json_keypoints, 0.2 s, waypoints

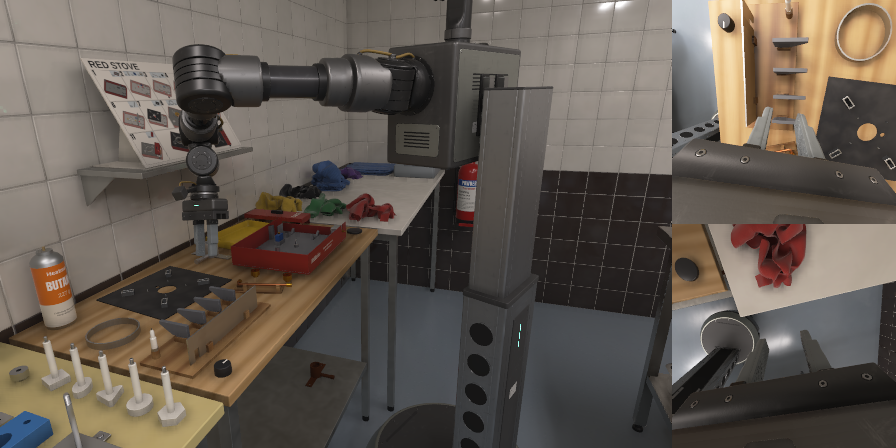R 403 -381 259, 16 -6 -99, 39 -91 12, 45. L 365 566 163, -20 20 -96, 97 19 -16, 32. Camera -502 1033 513, 66 -69 -30, -73 -68 -2
{"right": {"points": [383.8, -373.8, 377.1, 390.3, -351.3, 254.9, 415.7, -411.0, 262.7]}, "left": {"points": [389.3, 542.1, 277.8, 390.2, 571.3, 158.5, 340.0, 561.4, 167.0]}}

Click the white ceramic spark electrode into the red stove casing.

{"right": {"points": [383.8, -373.8, 377.3, 390.3, -351.3, 255.2, 415.7, -411.1, 263.0]}, "left": {"points": [372.1, 598.2, 253.5, 361.6, 640.3, 138.7, 316.1, 616.3, 145.8]}}
